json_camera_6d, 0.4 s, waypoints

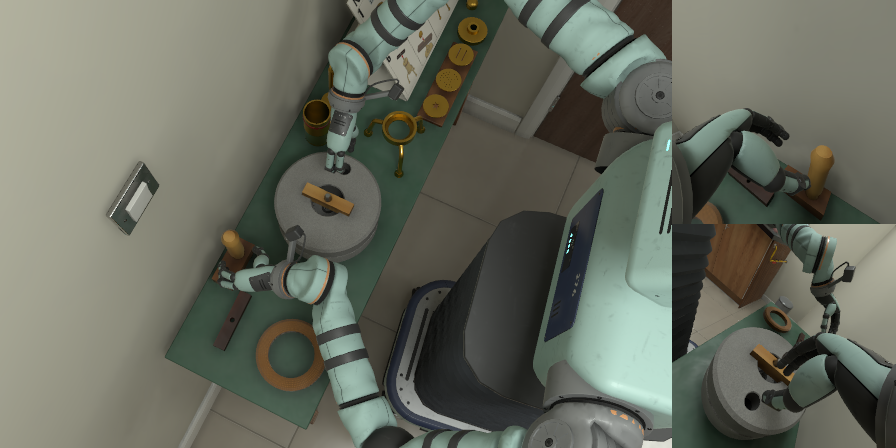R 17 -125 1288, 9 39 92, -44 84 -31, 32, tips 13 17 105, 17 62 105, 3 61 105. L -172 63 1236, -34 -38 86, 87 -46 15, 51, tips 12 -7 105, 18 -71 106, 4 -71 106. Camera 2119, 0 -30 -95
{"right": {"position": [0.017, -0.125, 1.288], "rotation": [0.893, 0.376, -0.246, -0.440, 0.842, -0.312], "gripper": 0.032, "thumb": [0.013, 0.017, 0.105], "index": [0.017, 0.062, 0.105], "middle": [0.003, 0.061, 0.105]}, "left": {"position": [-0.172, 0.063, 1.236], "rotation": [-0.344, -0.801, -0.490, 0.873, -0.465, 0.146], "gripper": 0.051, "thumb": [0.012, -0.007, 0.105], "index": [0.018, -0.071, 0.106], "middle": [0.004, -0.071, 0.106]}}

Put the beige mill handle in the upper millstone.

{"right": {"position": [0.065, -0.207, 1.295], "rotation": [0.892, 0.435, -0.126, -0.452, 0.844, -0.287], "gripper": 0.033, "thumb": [0.013, 0.017, 0.105], "index": [0.018, 0.062, 0.106], "middle": [0.003, 0.061, 0.105]}, "left": {"position": [-0.172, 0.063, 1.237], "rotation": [-0.344, -0.801, -0.489, 0.873, -0.465, 0.147], "gripper": 0.052, "thumb": [0.012, -0.007, 0.105], "index": [0.018, -0.072, 0.106], "middle": [0.004, -0.071, 0.106]}}
